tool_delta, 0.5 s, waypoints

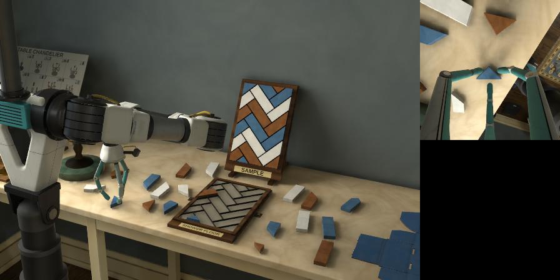R -325 888 1622, 0 100 0, -52 0 -85, 41, tips 0 -27 200, 24 13 200, -23 13 199. Base. Camera 916, 0 38 92, 100 0 0

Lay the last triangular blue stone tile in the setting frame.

R499497513500500500470t500513498i486492497m514493497 B500500500
